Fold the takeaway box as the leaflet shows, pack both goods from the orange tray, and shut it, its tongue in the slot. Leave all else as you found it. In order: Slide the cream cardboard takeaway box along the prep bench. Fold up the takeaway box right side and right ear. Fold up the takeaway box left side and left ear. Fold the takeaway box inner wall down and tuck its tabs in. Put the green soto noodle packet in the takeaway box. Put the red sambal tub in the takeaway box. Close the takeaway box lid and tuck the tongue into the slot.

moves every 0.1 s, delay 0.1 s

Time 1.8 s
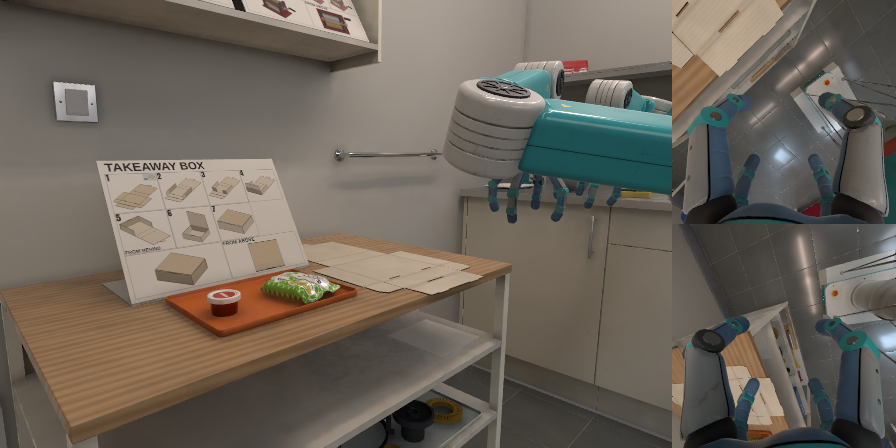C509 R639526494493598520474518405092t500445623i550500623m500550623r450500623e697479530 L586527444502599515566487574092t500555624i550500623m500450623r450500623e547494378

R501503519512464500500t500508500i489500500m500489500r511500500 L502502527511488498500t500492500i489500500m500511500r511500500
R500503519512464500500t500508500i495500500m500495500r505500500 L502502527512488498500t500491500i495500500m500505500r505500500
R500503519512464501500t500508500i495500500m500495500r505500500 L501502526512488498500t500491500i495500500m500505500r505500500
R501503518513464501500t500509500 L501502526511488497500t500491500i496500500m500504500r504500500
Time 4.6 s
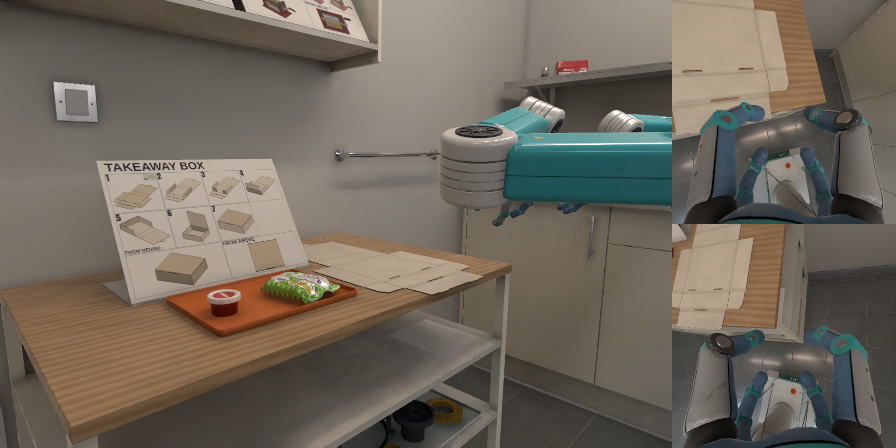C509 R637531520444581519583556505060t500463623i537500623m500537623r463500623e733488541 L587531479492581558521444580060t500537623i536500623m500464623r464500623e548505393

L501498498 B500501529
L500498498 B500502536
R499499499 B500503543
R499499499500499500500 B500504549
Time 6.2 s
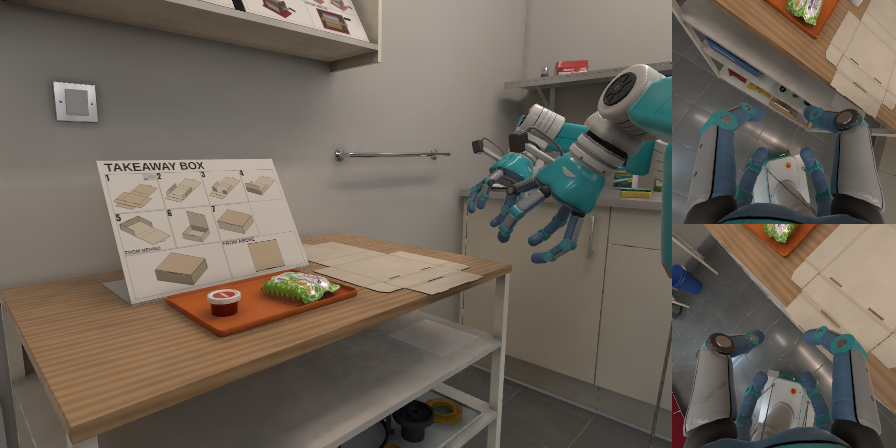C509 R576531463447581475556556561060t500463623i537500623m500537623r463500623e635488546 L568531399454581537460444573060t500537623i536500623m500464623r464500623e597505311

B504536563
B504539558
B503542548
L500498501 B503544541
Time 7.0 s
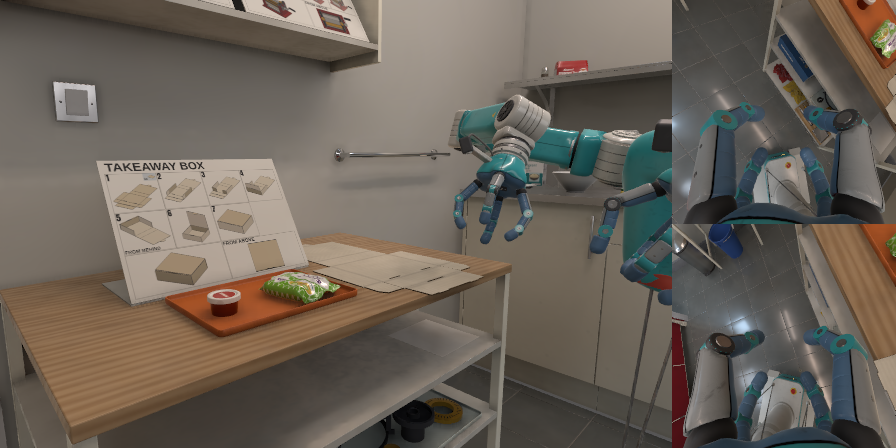C509 R561531420461581456528556578060t500463623i537500623m500537623r463500623e582488518 L579531357443581516435444551060t500537623i536500623m500464623r464500623e641505288

B499554512
B499555514
B498555511
B499556498
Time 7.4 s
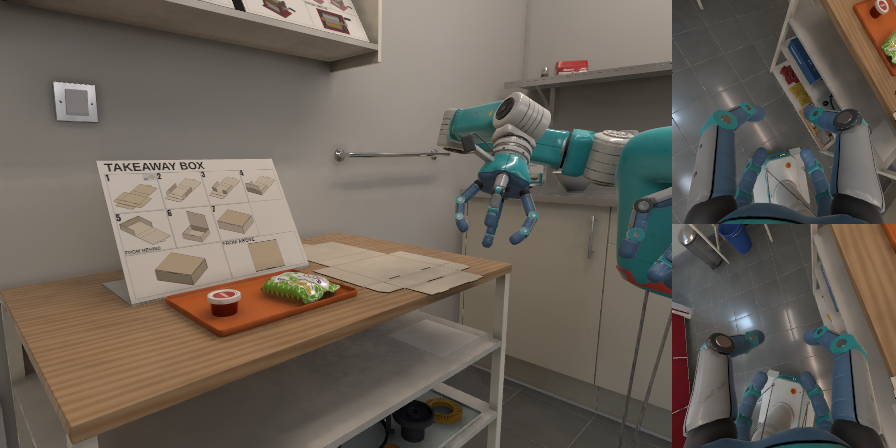C509 R561531413464581454523556580060t500463623i537500623m500537623r463500623e574488511 L582531351442581512432444547060t500537623i536500623m500464623r464500623e649505286

R500499503500501500500 L500498503 B504556496
B516557494
B529557483
B540555480
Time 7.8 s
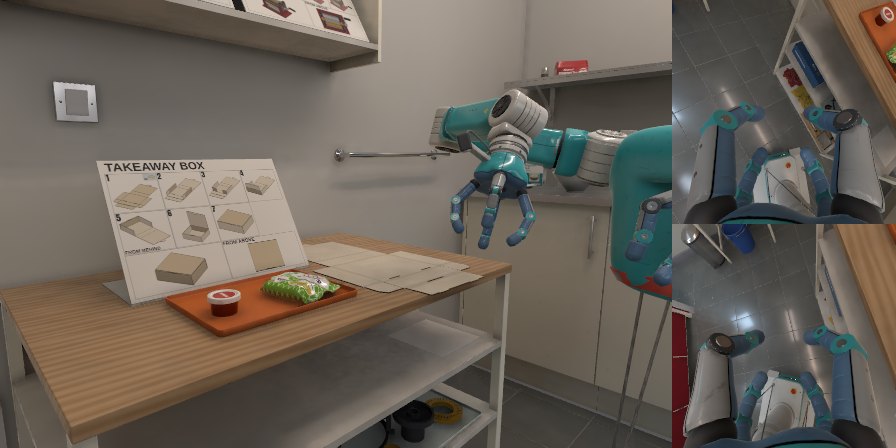C509 R556531408464581453521556580060t500463623i537500623m500537623r463500623e567488506 L579531347442581511431444545060t500537623i536500623m500464623r464500623e649505283

B549554479
R501498500 B555553478
B557552478
B556551478
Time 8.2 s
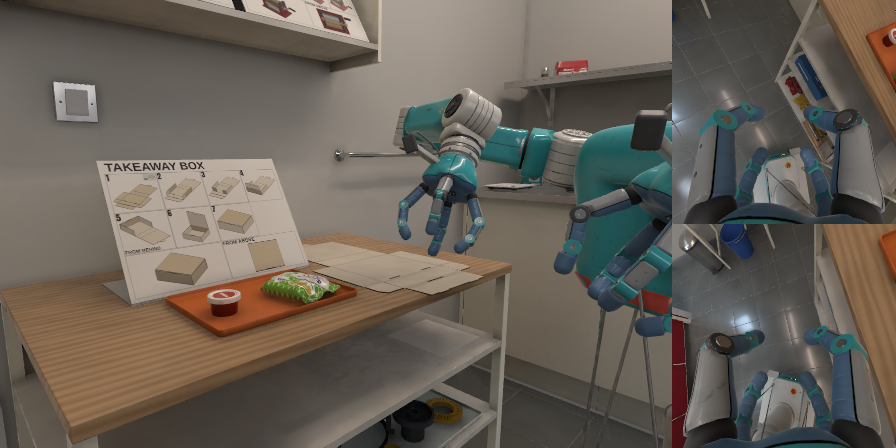C509 R536531400465581453521556580060t500463623i537500623m500537623r463500623e546488498 L560531340442581511430444545060t500537623i536500623m500464623r464500623e630505275

B552551478
B544550477
L502498501 B533550477
B520549476
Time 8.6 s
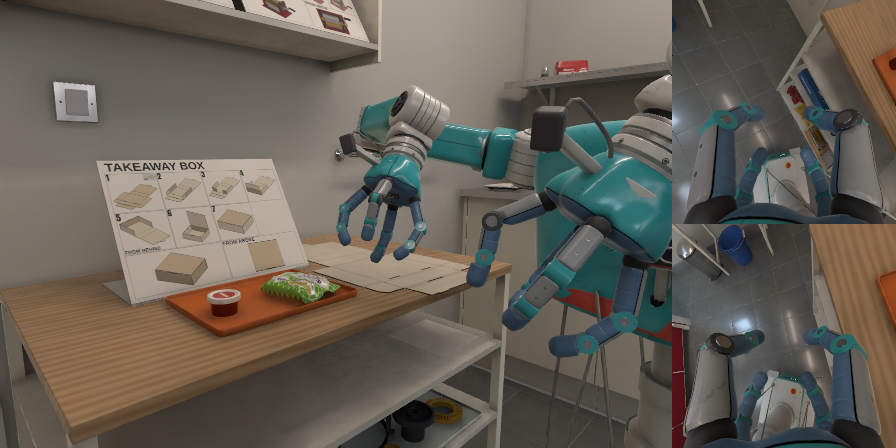C509 R513531391465581453521556580060t500463623i537500623m500537623r463500623e525488489 L536531330442581511430444545060t500537623i536500623m500464623r464500623e609505267

hold
B501549470
R501498503 B498548476
B497547478
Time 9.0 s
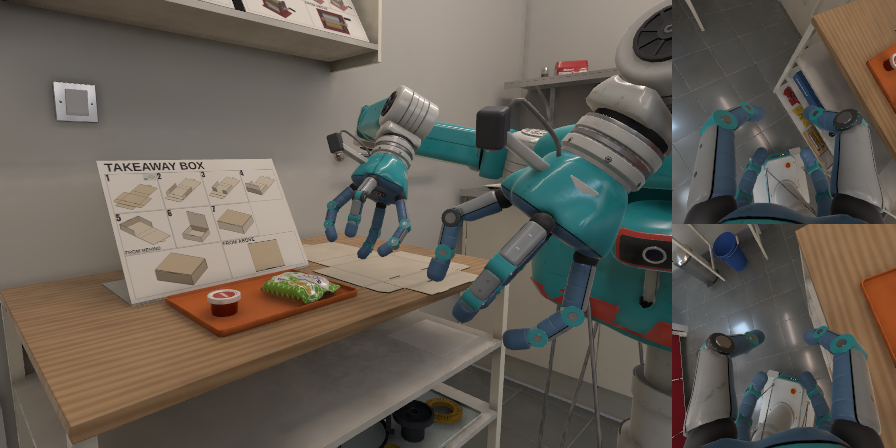C509 R510531396462581455525556579060t500463623i537500623m500537623r463500623e524488492 L530531334443581513433444548060t500537623i536500623m500464623r464500623e597505266

B496546472
L501498502 B496544471
B495542471
B496541458
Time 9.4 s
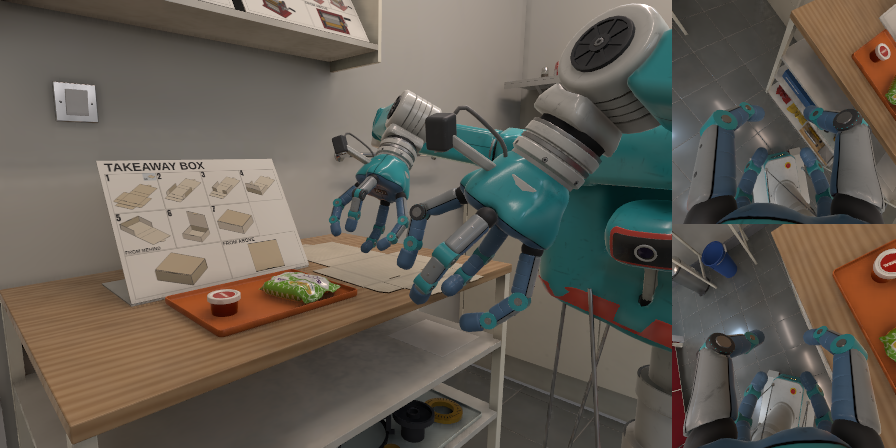C509 R511531407458581459533556576060t500463623i537500623m500537623r463500623e535488501 L525531344444581519438444555060t500537623i536500623m500464623r464500623e585505269

R501498503 B496539453
B496537449
L500499500 B497535441
B497532437
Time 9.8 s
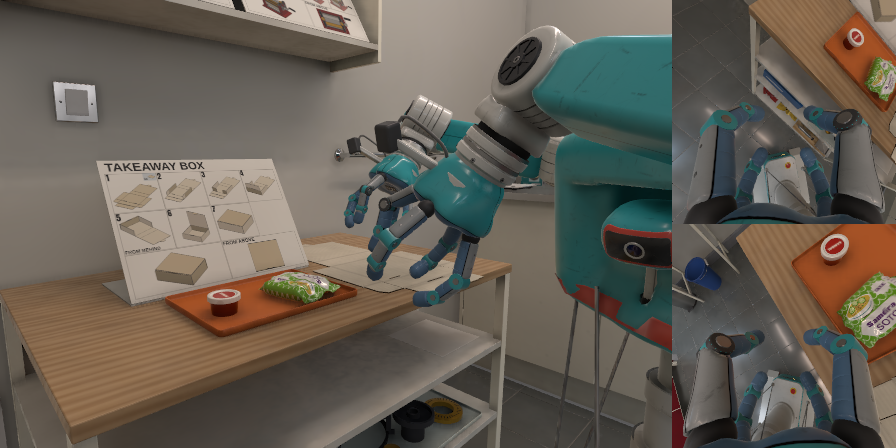C509 R516531427451581467546556569060t500463623i537500623m500537623r463500623e555488514 L518531362449581529449444565060t500537623i536500623m500464623r464500623e566505277

B497530430
R501498501 B498527427
L501498501 B498524429
L500498500500501500500 B499522423
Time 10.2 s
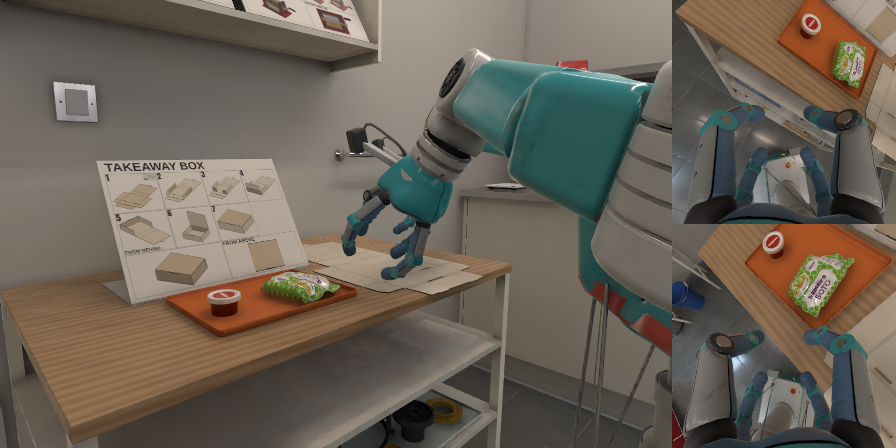C509 R527531450445581479560556557060t500463623i537500623m500537623r463500623e583488526 L515531385456581539464444575060t500537623i536500623m500464623r464500623e543505292

B499519422
B500516420
L501499501 B501513421
B501511421
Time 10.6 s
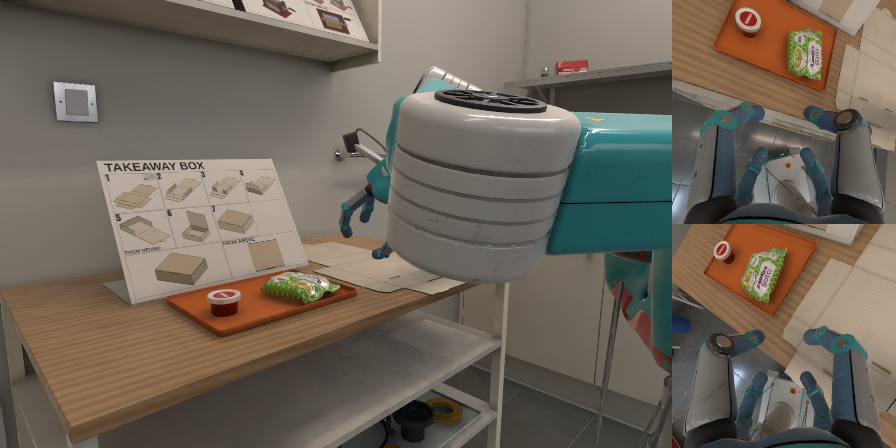C509 R543531470442581492572556542060t500463623i537500623m500537623r463500623e615488532 L516531411467581549483444581060t500537623i536500623m500464623r464500623e522505313

B502508422
B503505429
B503503432
B503501435
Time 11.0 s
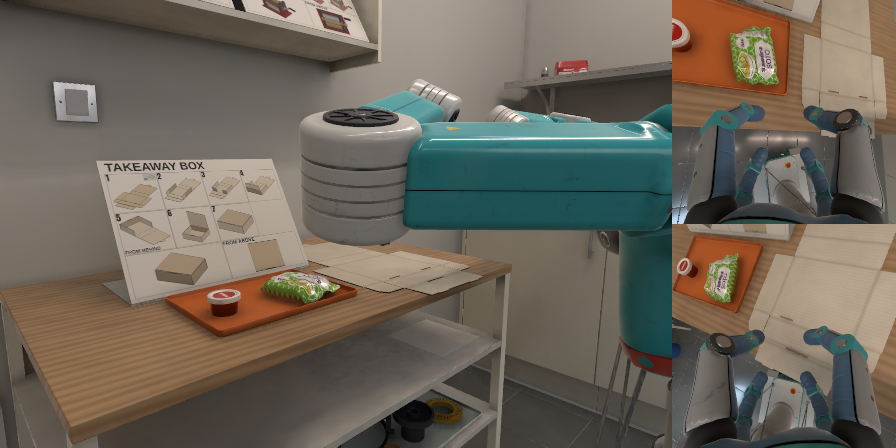C509 R561531486441581505579556525060t500463623i537500623m500537623r463500623e645488531 L522531434478581555501444583060t500537623i536500623m500464623r464500623e507505338

B503499443
B503497450
B502495457
L500498499 B502493465
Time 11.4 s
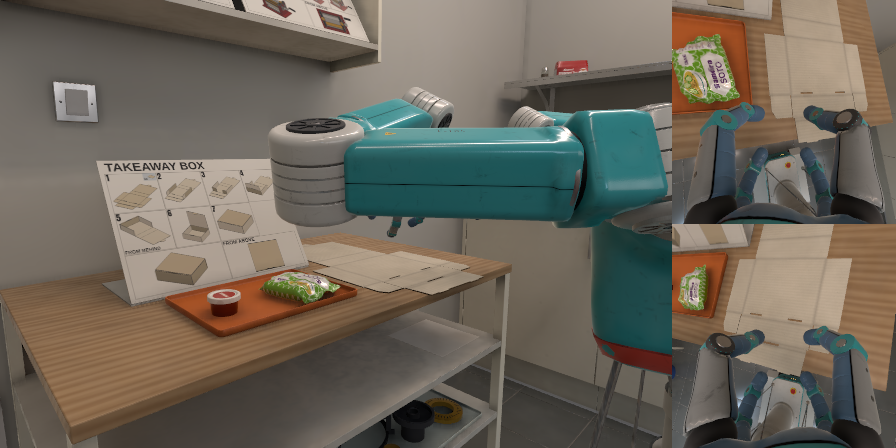C509 R576531497443581514582556512060t500463623i537500623m500537623r463500623e668488526 L529531452488581558515444582060t500537623i536500623m500464623r464500623e498505360

B501492473
B501490482
R500498499 B500490489
R500498499 L500498498500499500500
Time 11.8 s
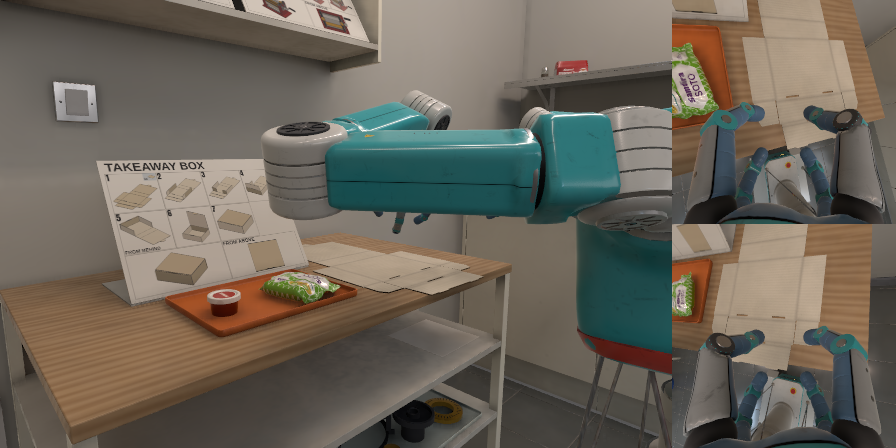C509 R583531501444581518583556506060t500463623i537500623m500537623r463500623e678488522 L533531459492581558521444580060t500537623i536500623m500464623r464500623e494505372

hold
hold
hold
hold
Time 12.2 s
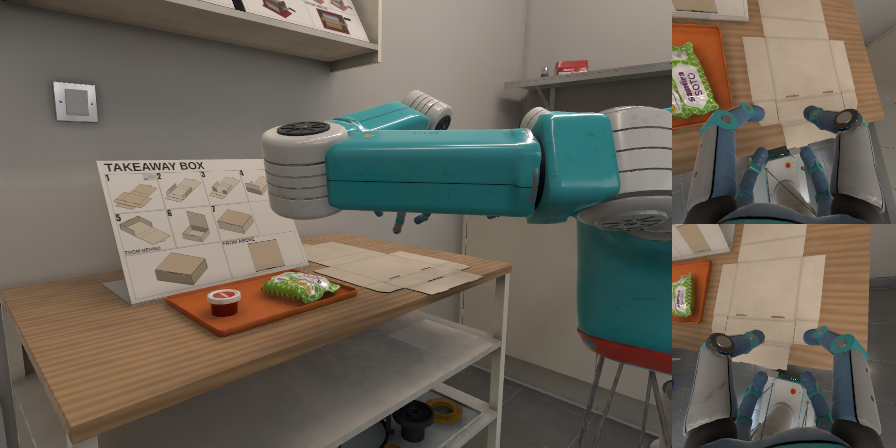C509 R583531500444581519583556506060t500463623i537500623m500537623r463500623e679488522 L533531459492581558520444581060t500537623i536500623m500464623r464500623e494505372

B500500500
Re501491498
Re501477494
Re502470492
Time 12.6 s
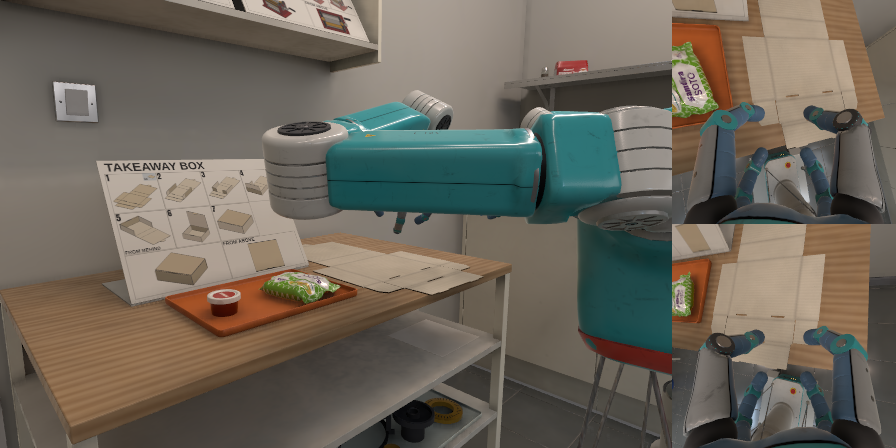C509 R583532500444581518583556506060t500463623i537500623m500537623r463500623e679487521 L533531459492581558520444581060t500537623i536500623m500464623r464500623e495505372

R500498499e501470491
Re500471490
Re499471489
R500497499e498472488
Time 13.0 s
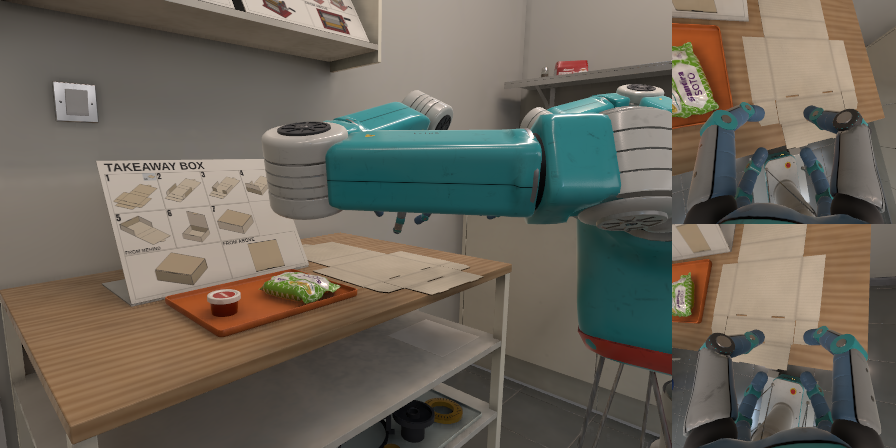C509 R583532500445581518583555506060t500463623i537500623m500537623r463500623e679474517 L533531459492581558520444581060t500537623i536500623m500464623r464500623e494505372

R500497499500500501500e497473487
Re496473485
Re494473484
R500498499e492473482
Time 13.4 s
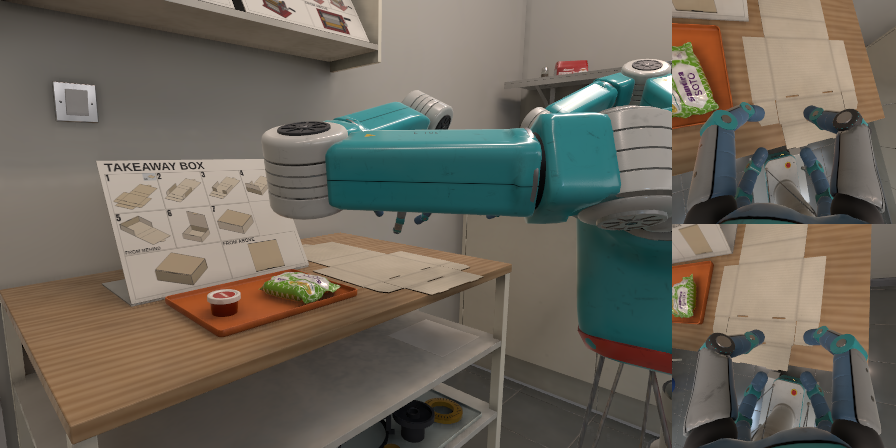C509 R583532500444581518583556506060t500463623i537500623m500537623r463500623e678462512 L533531459492581558520444581060t500537623i536500623m500464623r464500623e494505372

Re491473481
R500498499e490474480
Re489475478
R500498499500501500500e487475475
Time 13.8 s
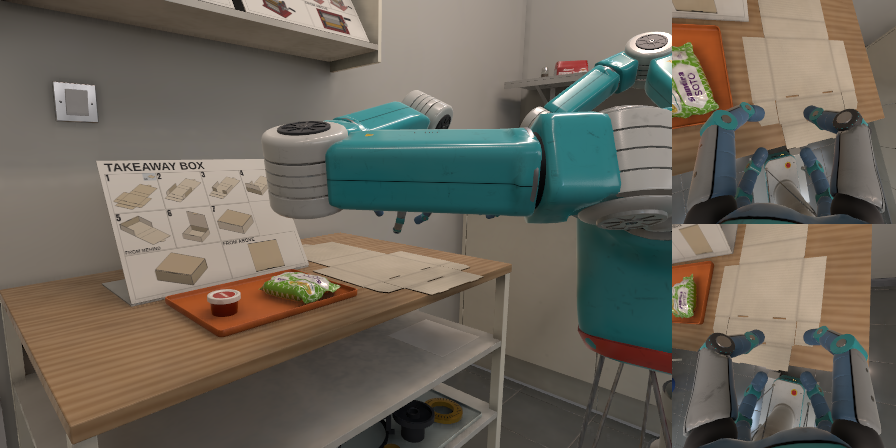C509 R583532500444581518583556506060t500463623i537500623m500537623r463500623e674450504 L533531459492581558520444581060t500537623i536500623m500464623r464500623e494505372

Re485476474
R500497499e484477473
Re483480472
Re484484474
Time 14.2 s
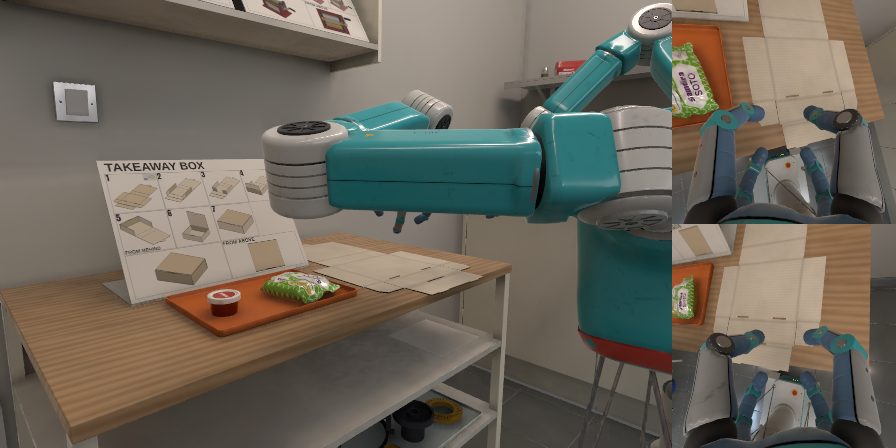C509 R583531500445581518583555506060t500463623i537500623m500537623r463500623e668440492 L533531459492581558520444581060t500537623i536500623m500464623r464500623e494505372

R495499504501500501500e488495490 L497500505501500501500
R488501511502500502500 L491501514502500502500
R478505521503499503500 L484504526503499503500
R468506529505499504500 L478507535504499503500
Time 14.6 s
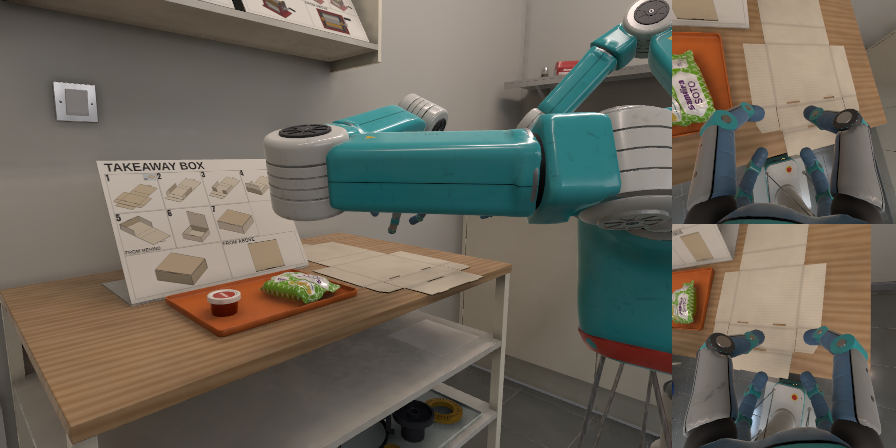C509 R581532503444580519582556506060t500463623i537500623m500537623r463500623e662437488 L531532461490580559521443580060t500537623i536500623m500464623r464500623e495505373

R463507533506499505500 L474508540505499504500
R462507535506499505500 L472508542506498505500
R461507536505499505500 L472508543506498505500
R461507536506499505500 L472508544506499505500
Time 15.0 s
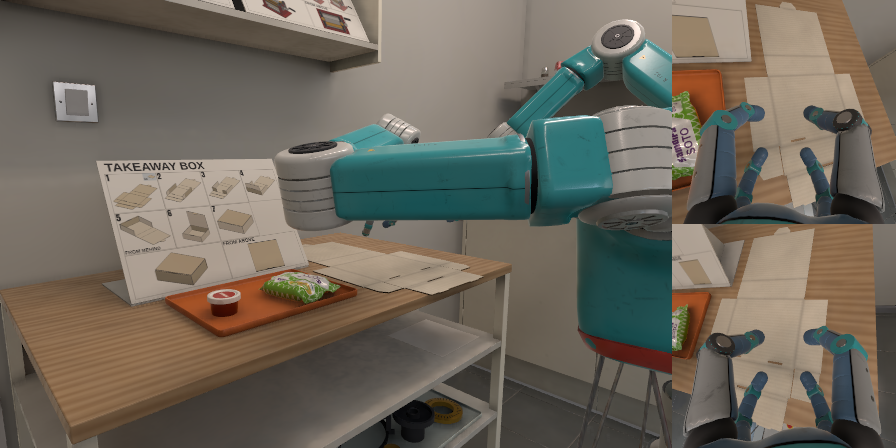C509 R563537518438574525578561513060t500463623i537500623m500537623r463500623e652447495 L519537481484574565523439576060t500537623i536500623m500464623r464500623e497510381

R461507536506499505500 L472508543506499506500
R462507536506499505500 L473507543507499506500
R463510534506499505500 L474510540506499505500
R467513532505499505500 L476514536505499504500
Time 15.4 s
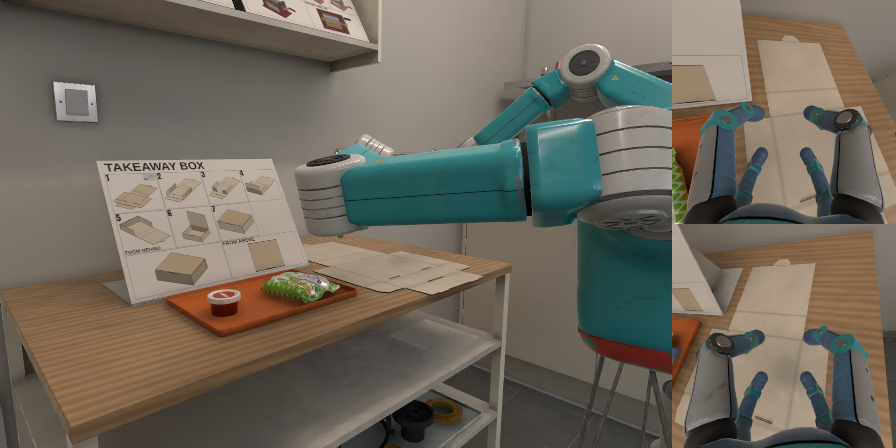C509 R545541534432568529573565520060t500463623i537500623m500537623r463500623e637458496 L506541500478567571527435571060t500537623i536500623m500464623r464500623e502514391

R475514525503499504500 L481514528504499503500
R484512515 L487513517
R490510510 L491511510
R492511510 L493511509
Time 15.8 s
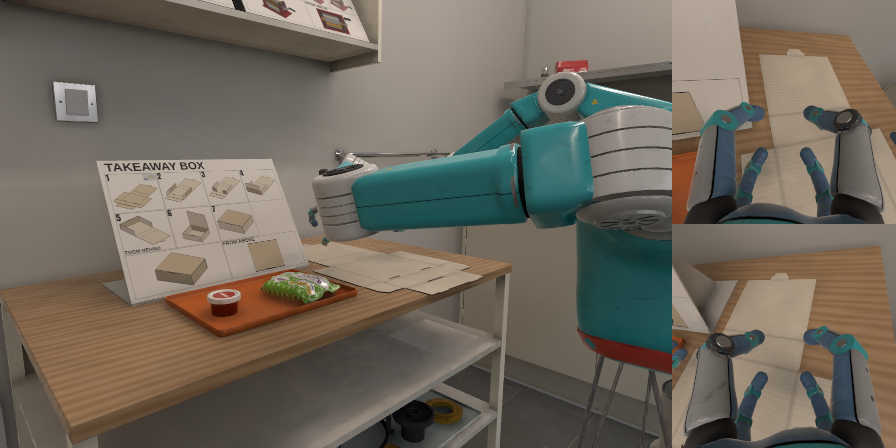C509 R535547543429564530570567523060t500463623i537500623m500537623r463500623e626472496 L498548511475564573528433569060t500537623i536500623m500464623r464500623e507517399

R491515511 L492514510
R490516512 L490516510
R493511507 L494511507
hold
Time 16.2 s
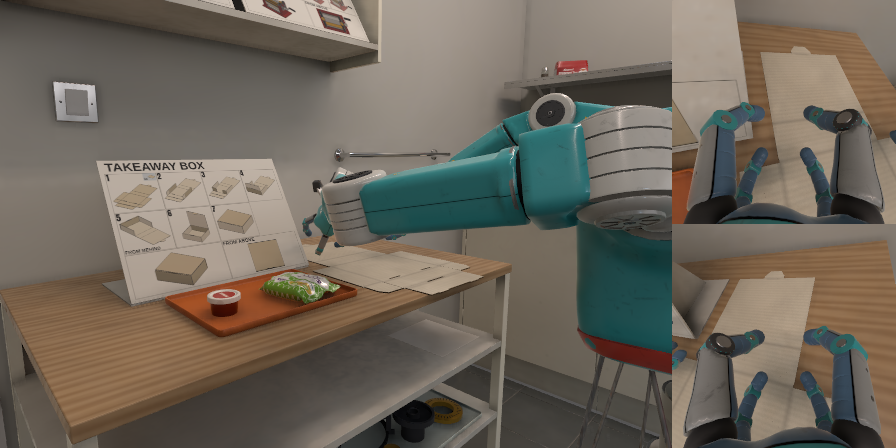C509 R532554547429564530570567523060t500463623i537500623m500537623r463500623e623482497 L495554515475564573528433568060t500537623i536500623m500464623r464500623e511519404

R501498499 L501498499
hold
hold
hold
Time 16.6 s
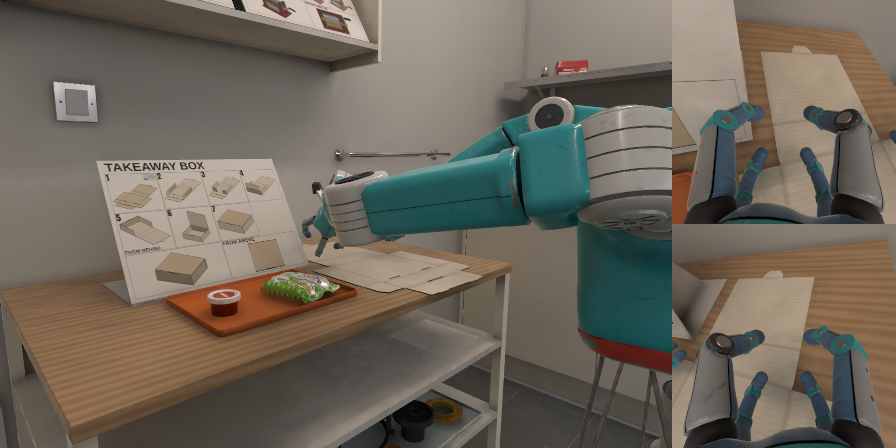C509 R531555548429564531570567523060t500463623i537500623m500537623r463500623e623484498 L494555516475564573528433568060t500537623i536500623m500464623r464500623e512520404

R501502498 L501502500
R501507497 L503507500
R500510498 L504510500
R500509498 L503509501
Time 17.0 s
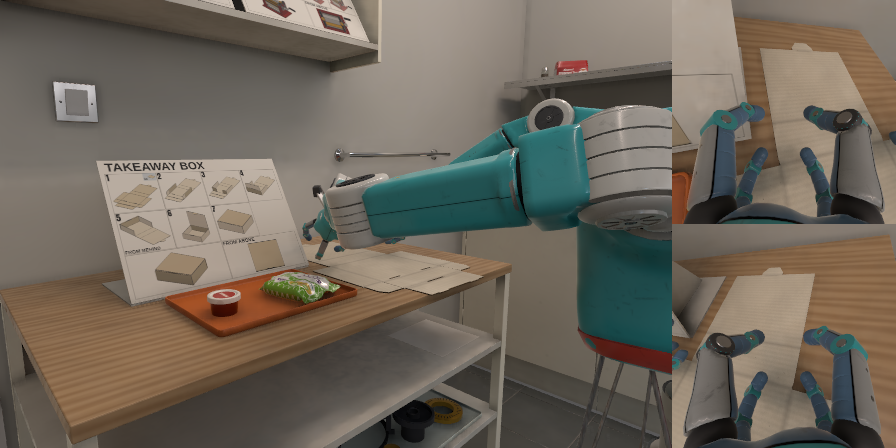C509 R531557548429564531570567523060t500463623i537500623m500537623r463500623e623485498 L495557516475564573528433568060t500537623i536500623m500464623r464500623e512521405

R500509497 L503509500
R500508498 L503508500
R500505498 L502505500
hold
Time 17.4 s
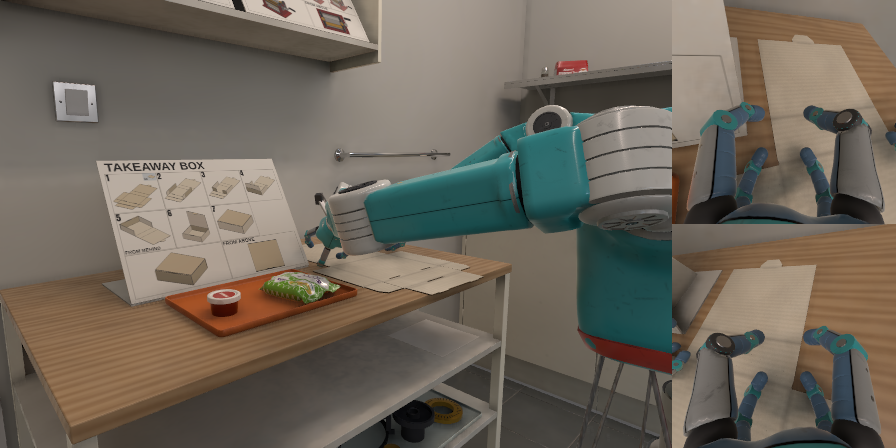C509 R531562547429564531570567523060t500463623i537500623m500537623r463500623e622489499 L496562516475564573528433568060t500537623i536500623m500464623r464500623e513523405

L501498499
hold
hold
R501501500 L500501499
R501503500 L500503499
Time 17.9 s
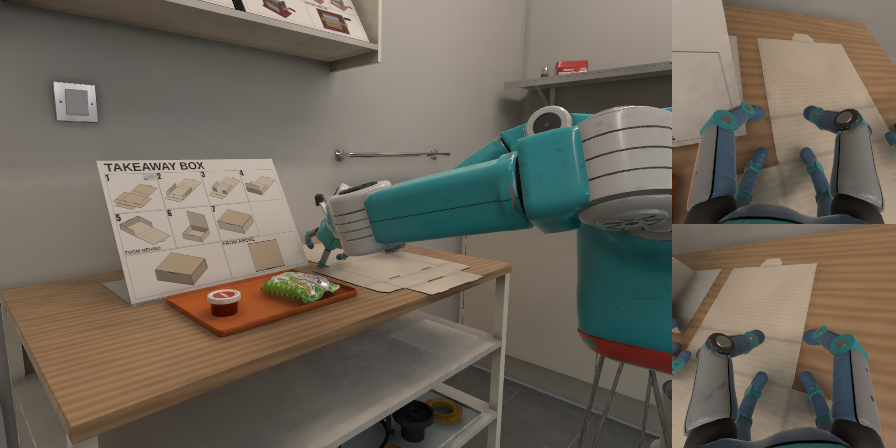C509 R531562547429564531570567523060t500463623i537500623m500537623r463500623e622489499 L496562516475563573528433568060t500537623i536500623m500464623r464500623e513523405

L501503500
R500500499
hold
L501500499m500497500
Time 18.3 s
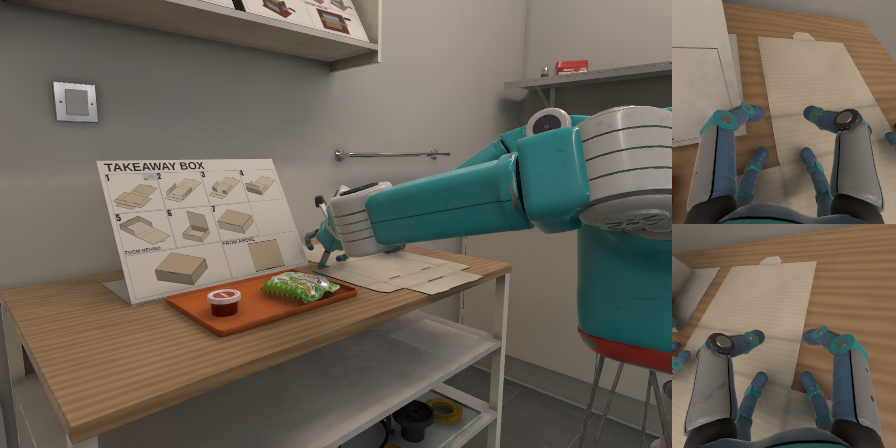C509 R531563547429564531570567523060t500463623i537500623m500537623r463500623e622490499 L496563516475563573529433568058t500537623i536500623m500465623r464500623e513524405

hold
Lm500497501
Lm500496501
R502499497 L503500497
R505499492 L507499494m500496500
R510499487 L514499489m500496500
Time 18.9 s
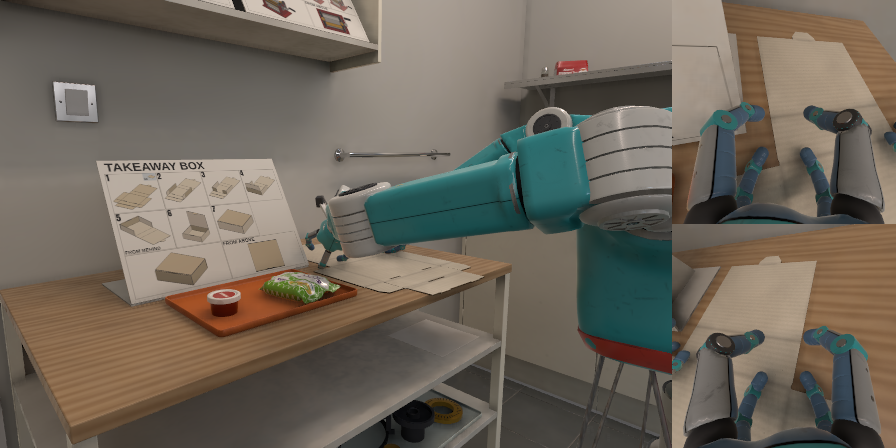C509 R532563546429564531570567523059t500463623i537500623m500536623r463500623e623490499 L497563516475564573529433568059t500537623i536500623m500464623r464500623e513524405

R514499481 L520499485m500496500
R517499477m500502500 L524500482
R520500475 L526500479
R521500476 L526500478
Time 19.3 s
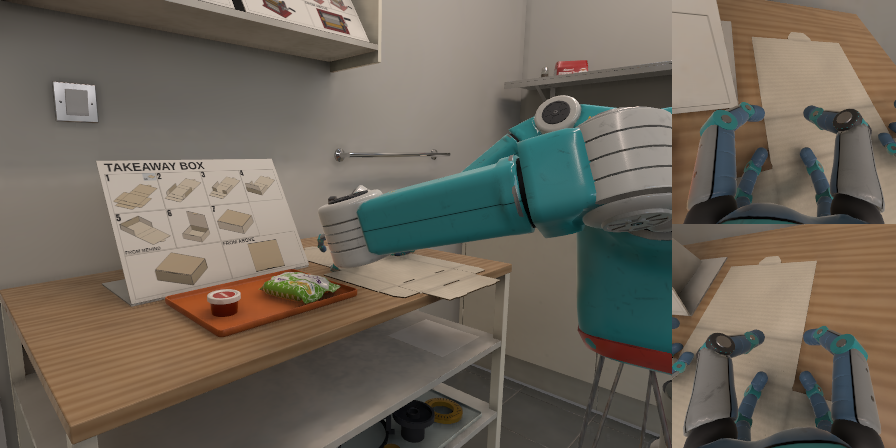C509 R538563538429563531570567523059t500463623i537500623m500536623r463500623e629484503 L505563509475563573529433568060t500537623i536500623m500463623r464500623e510526399

R521499477m500503500 L524500478
R519499479 L521500480
R517499482 L518500482
R512500487 L513500487
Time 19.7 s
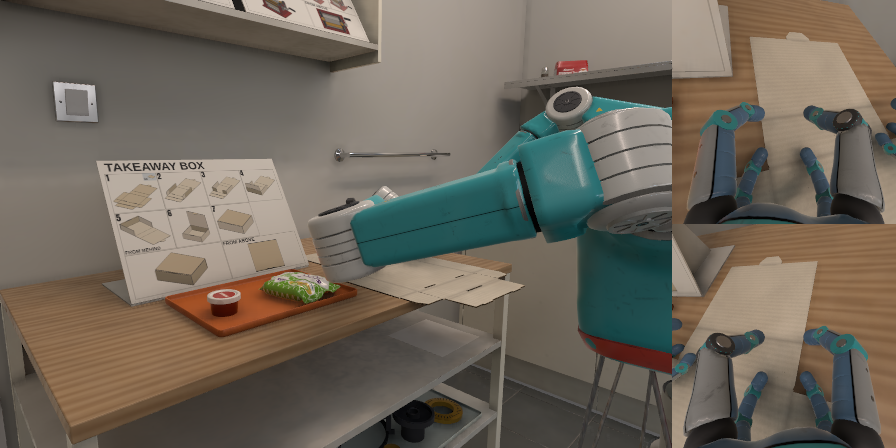C509 R546563528429563530570568523060t500463623i537500623m500536623r463500623e637479507 L515562500475563573528432568060t500537623i536500623m500464623r464500623e507529393

L507500493
Lm500497501
hold
hold
Rm500503501 L500500500m500496501 B496500500
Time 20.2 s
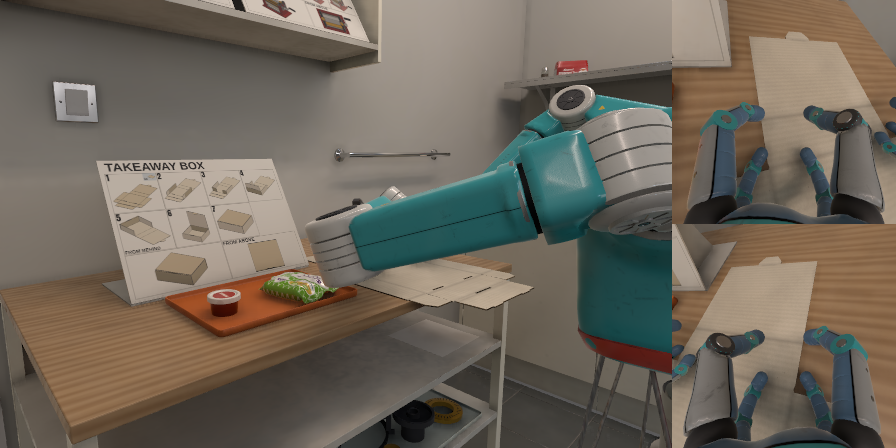C509 R549563526429563530570568523059t500463623i537500623m500536623r463500623e639478508 L517562498475563573528433568060t500537623i536500623m500464623r464500623e506530391

B484500500
B473500500
R503498496m500505501 B471500498
Lm500494500 B478500498
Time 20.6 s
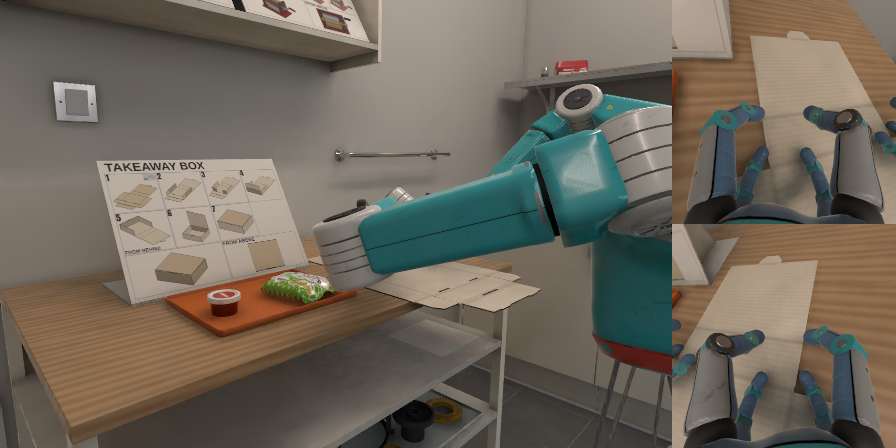C509 R552563521429563530570568523059t500463623i537500623m500535623r463500623e643478503 L521563492475563573528433568059t500537623i536500623m500464624r464500623e510530385

hold
Lm500496500
Lm500496500
Rm500504500
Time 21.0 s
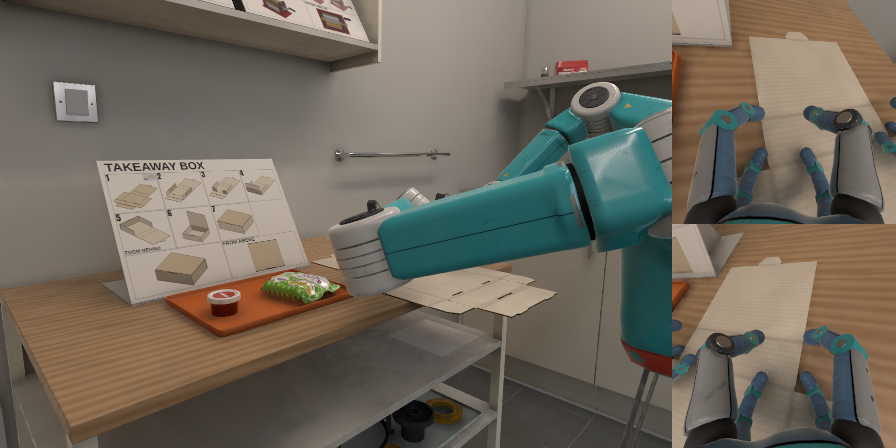C509 R556563517429563530570568523059t500463623i537500623m500536623r463500623e647478499 L525563489475563573528433568059t500537623i536500623m500464623r464500623e513530381

hold
hold
R500499500m500504500 L500499500
R499499501 L499499501 B498500500
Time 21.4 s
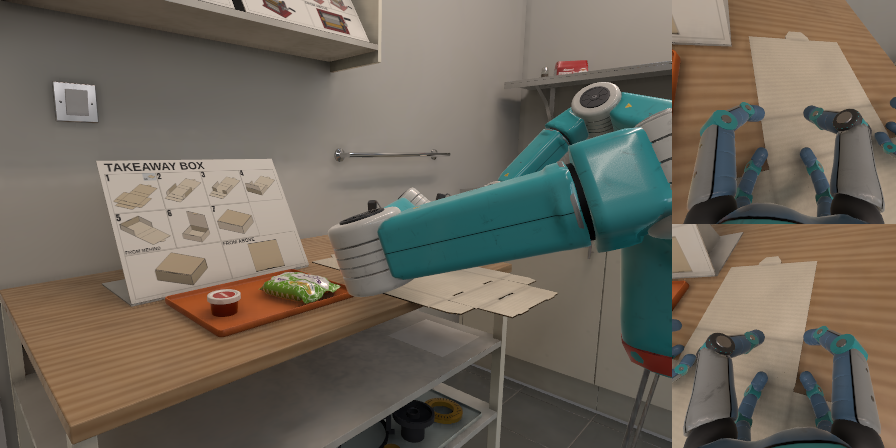C509 R556563517429563530570568523059t500463623i537500623m500536623r463500623e647478499 L525562488475563573528433568060t500537623i536500623m500463623r464500623e514530381

R497499504 L497499504 B495500500
R495498506 L495499506 B492500500
R494499508 L494499508 B490500500
R494499508m500504501 L493499508 B490500500
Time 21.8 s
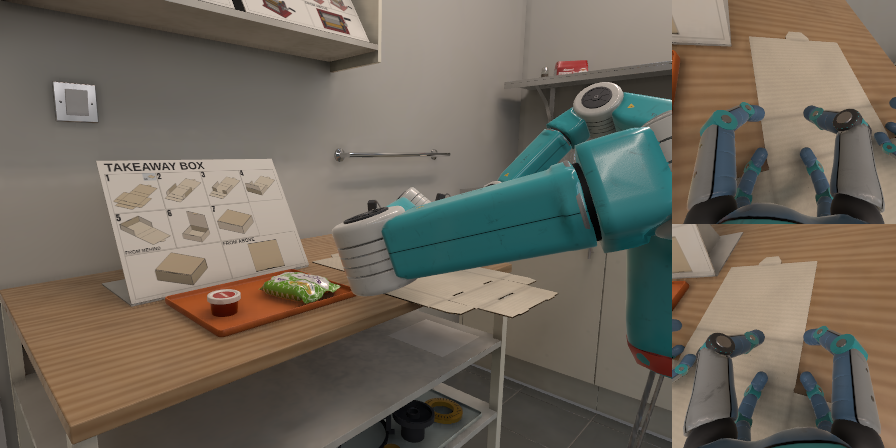C509 R556563517429563530570568523060t500463623i537500623m500537623r463500623e647478497 L525562489475564573528433568060t500537623i536500623m500463623r464500623e515530381

R495499507 L494499507 B490500500
R496499505 L496499505 B492500500
L498499502
hold
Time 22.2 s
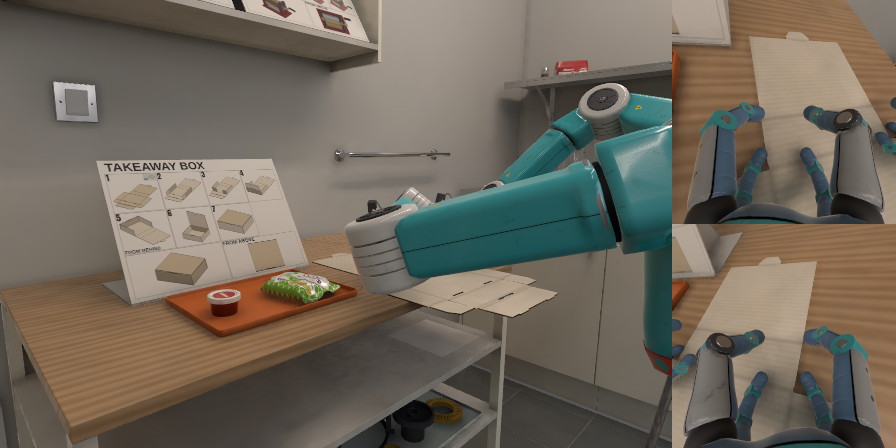C509 R557563517429563530570568523060t500463623i537500623m500537623r463500623e648479493 L525562488475564573528433568061t500537623i536500623m500463623r464500623e519529380

R500499500
hold
hold
R501490504 L498490501
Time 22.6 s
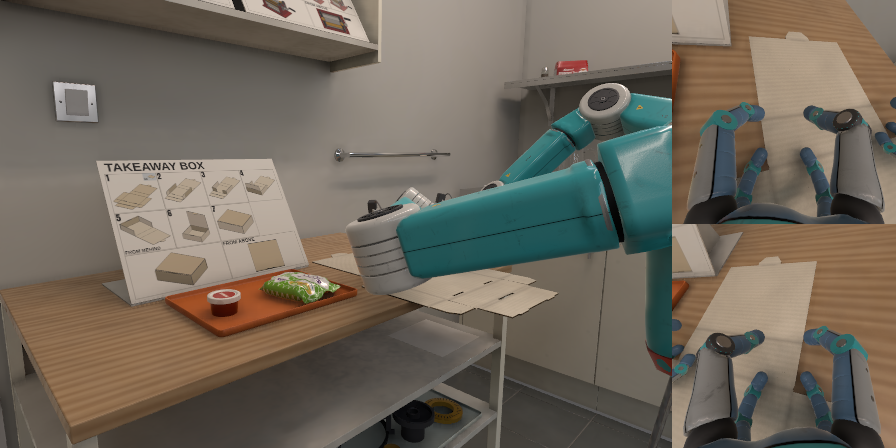C509 R557563517429563530570568523060t500463623i537500623m500537623r463500623e648479493 L525562488475564573528433568061t500537623i536500623m500463623r464500623e519529380

R503481507 L497481502500501500500m500497501
R514474506m500500499 L507476500500503501500m500501500
R527475500499499500500m500498499 L519477497499508502500m500503500
R539483491494496501500m500497500 L522485495498520504500
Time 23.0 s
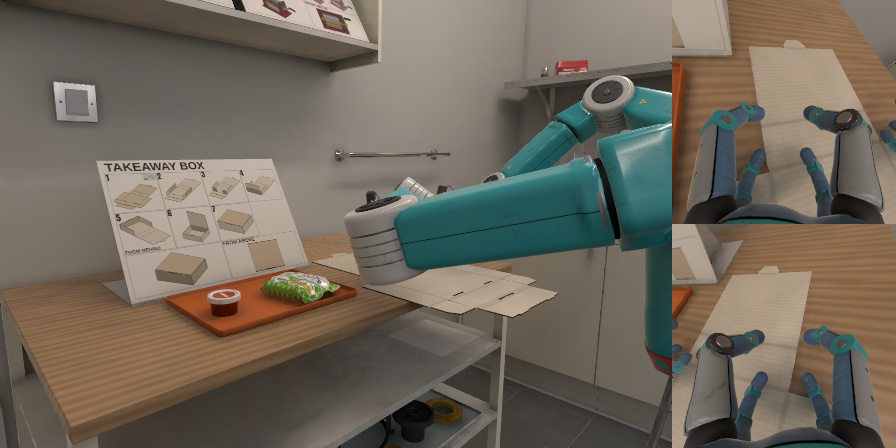C509 R559557519429563530570568523063t500463623i537500623m500540624r463500623e651474493 L526557489476564573530433568063t500537623i536500623m500460624r464500623e518526380

R547493482489492502500m500498500 L519494494497532506500
R550500476487489503500 L517500493496536507500
R551503473486489503500 L518501492496537507500
R551504472485489502500 L519502492497538507500
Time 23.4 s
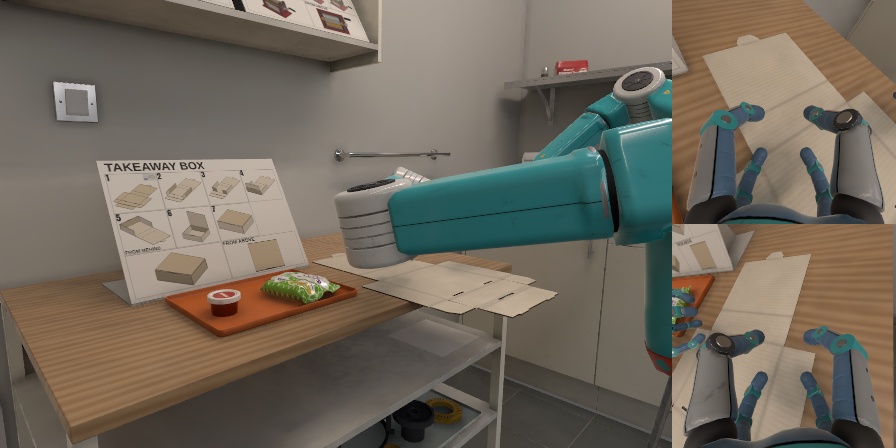C509 R575553514426565518567571520061t500463623i537500623m500537623r463500623e674471500 L534554487497566575555438556061t500537623i536500623m500463624r464500623e515520377

R549506472485489502500 L519502492497538506500
R542514477487490503500 L519502493496538506500
R532523483490492504500 L519503494496537507500
R517530490495496504500 L517507494497532506500
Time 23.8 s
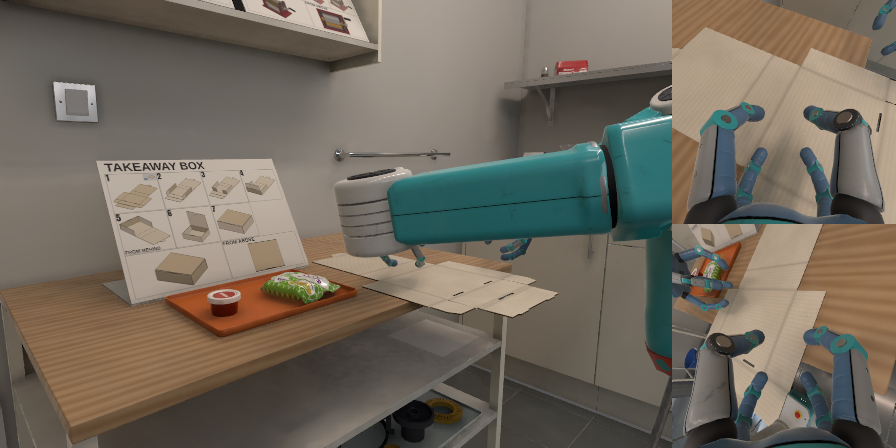C509 R598557501423562490561578514060t500463623i537500623m500537623r463500623e698478504 L543556483533572561585449515061t500537623i536500623m500463624r464500623e515518379

R503530493498499504500 L514511495498524504500
R492519490 L508514497499513503500
R485506486 L503517498
R482498483500500499500 L500516498500501500500
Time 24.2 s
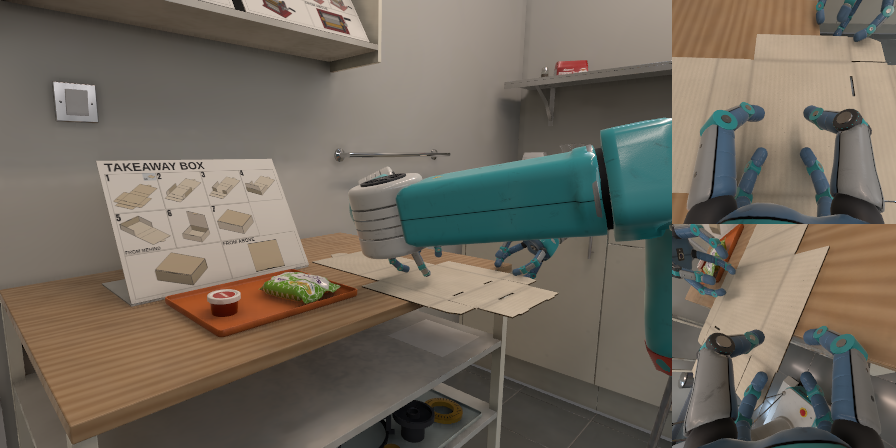C509 R601568496420557484556582511060t500463623i537500623m500537623r463500623e703494507 L549561481547576544588454485061t500537623i536500623m500463624r464500623e520520385

R484494485501500496500 L500513499
R488489490502499491500 L501509499m500499500
R491483495502500487500 L501508499
R494478498502501489500 Lm500496501r496500502
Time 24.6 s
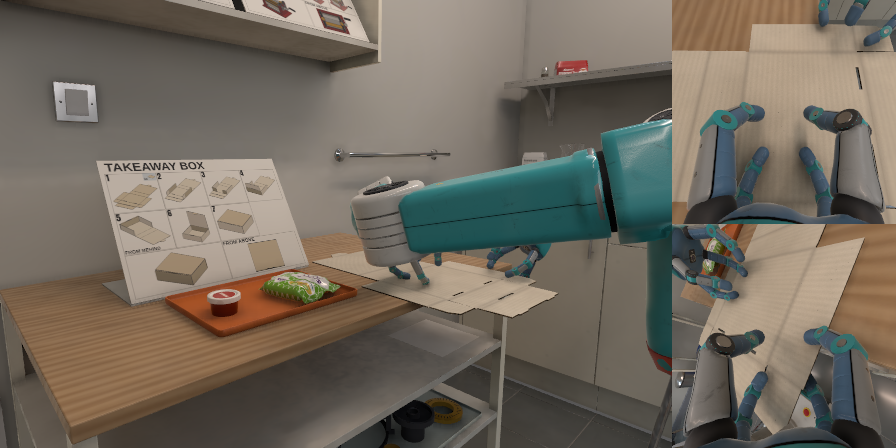C509 R595566490424563484561578513060t500463623i537500623m500537623r464500623e692487507 L549564481547576544588455484057t500537623i536500623m500466622r466500622e520522385

R496475497 Lr495500502
R494475494 Lm500494502r494500502
R490478490m500494499
R485481486m500491499 Lm500493502r493500503
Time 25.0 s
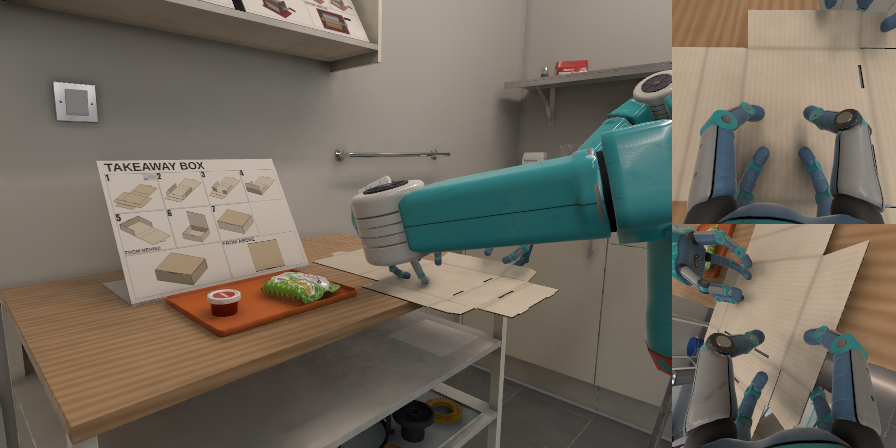C509 R593558489430570486569571514067t500463623i537500623m500544624r464500623e683470501 L549564481547576544588455484057t500537623i536500623m500467622r467500622e520522385

R482485484500501501500m500487499 Lm500492502r492500503
R480492483499504503500m500483498 Lm500491502
R481498483499507506500m500481498e494521509 Lm500490502r491500503
R482505484499509508500m500482498 Lr490500503
